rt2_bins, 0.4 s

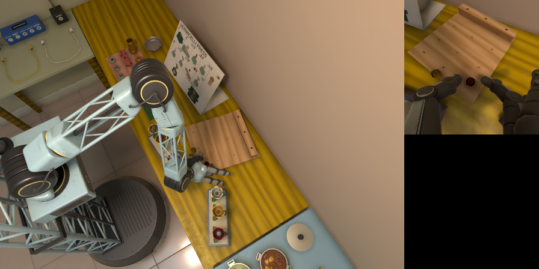R 631 -126 87, 60 24 -77, 39 -92 1, 41, tips 0 -33 176, 30 125 157, 0 31 178, -30 125 157. Base. Camera 468 -498 1401, 16 36 -92, 87 -49 -4

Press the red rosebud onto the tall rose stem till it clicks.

0 128 130 112 128 128 128 200 128 131 127 128 126 130 128 123 127 128 126 130 128 128 128
